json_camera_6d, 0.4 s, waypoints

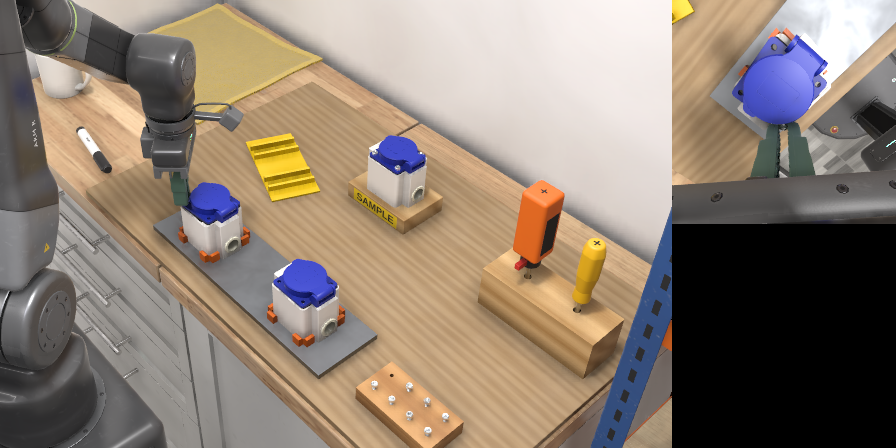R -231 -45 1362, -1 74 67, 0 67 -74, 8. Base. Camera 991, 1 -74 -67
{"arm": {"position": [-0.231, -0.045, 1.362], "rotation": [1.000, 0.006, 0.007, 0.001, 0.668, -0.744], "gripper": 0.008}, "base": [0.000, 0.000, 0.000]}

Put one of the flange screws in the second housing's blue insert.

{"arm": {"position": [-0.231, -0.045, 1.362], "rotation": [1.000, 0.005, 0.006, 0.001, 0.669, -0.743], "gripper": 0.023}, "base": [0.000, 0.000, 0.000]}
